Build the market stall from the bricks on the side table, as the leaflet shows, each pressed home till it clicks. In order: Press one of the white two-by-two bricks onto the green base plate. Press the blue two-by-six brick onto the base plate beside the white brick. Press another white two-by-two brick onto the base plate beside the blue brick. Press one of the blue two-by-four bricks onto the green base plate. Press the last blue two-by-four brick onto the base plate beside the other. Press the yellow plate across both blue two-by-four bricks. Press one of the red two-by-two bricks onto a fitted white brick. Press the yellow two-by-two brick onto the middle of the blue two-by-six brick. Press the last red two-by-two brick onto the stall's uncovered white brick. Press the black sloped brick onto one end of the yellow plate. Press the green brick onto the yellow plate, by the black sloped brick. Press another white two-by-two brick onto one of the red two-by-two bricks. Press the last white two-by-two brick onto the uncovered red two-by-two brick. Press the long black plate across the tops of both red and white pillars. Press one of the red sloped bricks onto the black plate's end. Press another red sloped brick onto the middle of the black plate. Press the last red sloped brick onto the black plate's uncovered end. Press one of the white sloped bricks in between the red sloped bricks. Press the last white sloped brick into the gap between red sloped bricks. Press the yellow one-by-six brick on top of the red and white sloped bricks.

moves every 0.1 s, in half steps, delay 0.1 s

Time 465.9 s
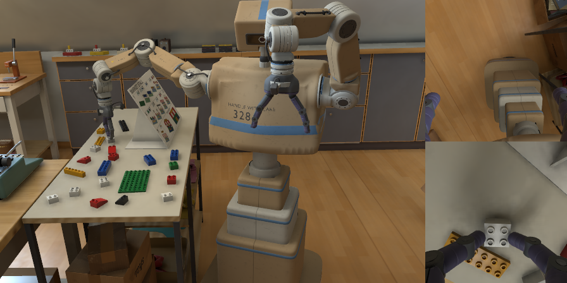C522 R378659667500600500551500414024t500480646i500521647e429568672 L545594506500600500406500535126t500575646i500426647e591530542

Rt500505500i500495500
Rt500505500i500500499
Rt500505500i500501500
Rt500504498i500493498
Rt500504497i500489497
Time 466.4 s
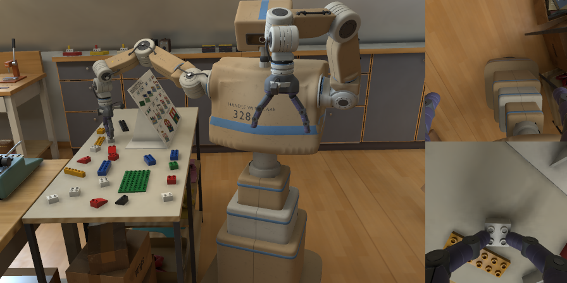C522 R378659668500600500551500414016t500486646i500519647e429568672 L545594506500600500406500535126t500575646i500426647e591530542

Rt500504498
Rt500505498i500489496
Rt500507498i500488496
Ri500487495
Rt500508497i500485495
hold
Rt500510496i500483494
Rt500511496i500482493
Rt500512495i500480492
hold
Rt500513494i500478490
hold
Rt500505497i500487494
Rt500490500i500504499
Rt500479500i500517500
Rt500478501i500521501
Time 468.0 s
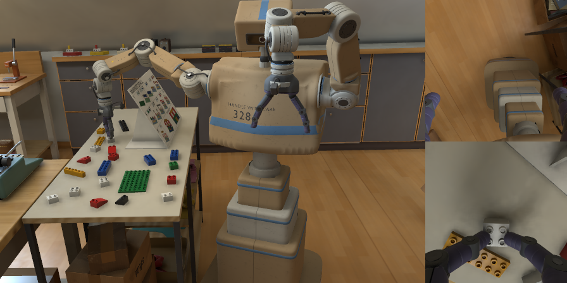C522 R378659667500600500551500414016t500484645i500516646e429568672 L545594506500600500406500535126t500575646i500426647e591530542

Ri500516501
Rt500496500i500507500
hold
hold
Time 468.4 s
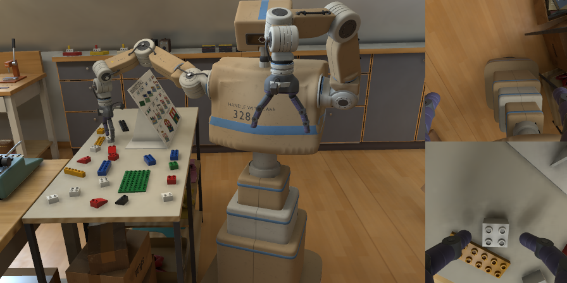C522 R378659667500600500551500414056t500464646i500536647e429568672 L545594506500600500406500535126t500575646i500426647e591529542

R501492501
R501488501
R504484501
R504480501
R501474501
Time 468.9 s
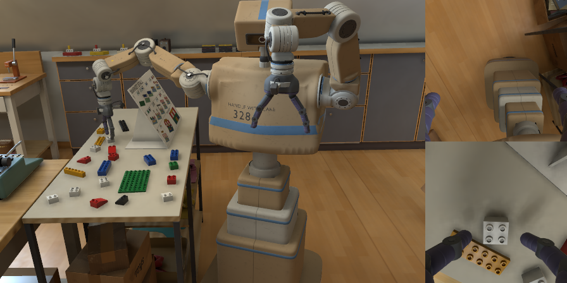C522 R378658667500600500551500414056t500464646i500536647e430567672 L545594506500600500406500535126t500575646i500426647e591530542

R501472501
R503478500
R503486500
hold
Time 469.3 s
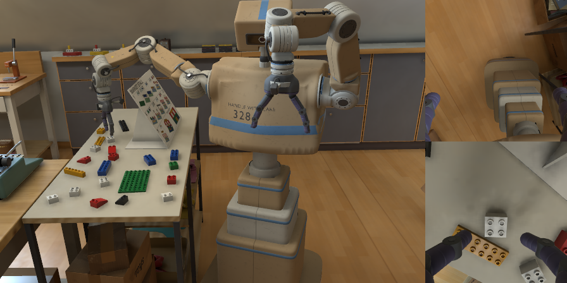C522 R378653667500600500551500414056t500464646i500536647e430564671 L545594506500600500406500535126t500575646i500426647e591529542

hold
hold
R500500506
R498506511
R499516507
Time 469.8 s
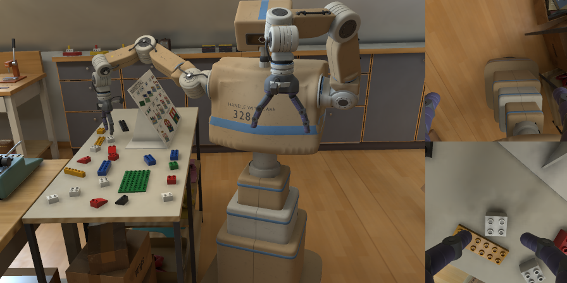C522 R378653668500600500551500414056t500464646i500536647e430564671 L545594506500600500406500535126t500575646i500426647e591529542

R500522503
R501524501
R503520500
R503510500
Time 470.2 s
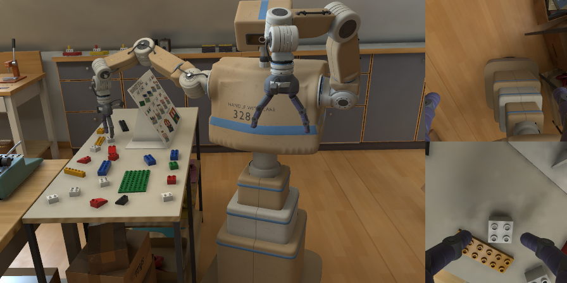C522 R377658669501600500551500414056t500464646i500536647e429567671 L545594506500600500406500535126t500575646i500426647e591530542

hold
hold
Rt500505500i500495500
hold
Rt500505500i500495500
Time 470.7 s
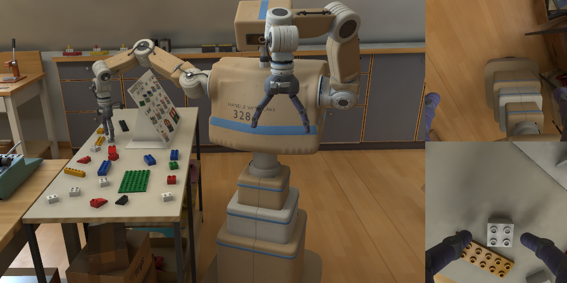C522 R377660669500600500551500414054t500465646i500535647e429568672 L545594506500600500406500535126t500575646i500426647e591529542

Rt500505500i500495500
Rt500505500i500495500
Rt500505500i500495500
Rt500505500i500495500
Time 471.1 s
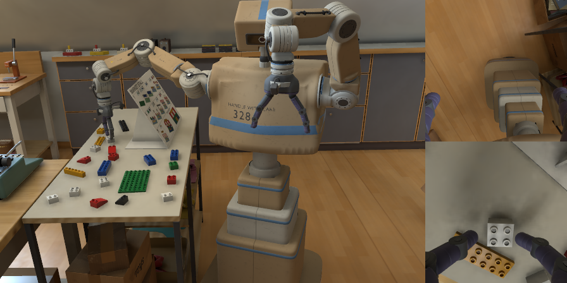C522 R377659669500600500551500414041t500472646i500529647e429568672 L545594506500600500406500535126t500575646i500426647e591530542

Rt500505500i500495500
Rt500505500i500495500
Rt500505500i500495500
Rt500505500i500495500
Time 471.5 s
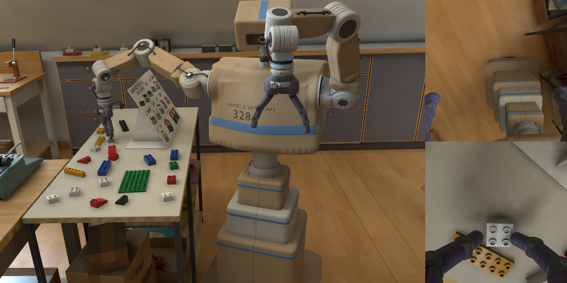C522 R377659669500600500551500414029t500478646i500523647e429568672 L545594506500600500406500535126t500575646i500426647e591530542

Rt500505500i500495500
Rt500505500i500495500
Rt500505500i500500499
Rt500505500i500501500
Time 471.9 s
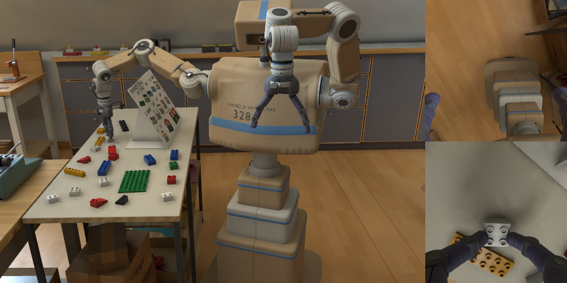C522 R377659669500600500551500414019t500484646i500519647e429568672 L545594506500600500406500535126t500575646i500426647e591529542

Rt500504498i500493498
R503500500t500504497i500490497
Rt500504498i500489497
Rt500505498i500489496
Rt500506498i500488496
Rt500507498i500486496
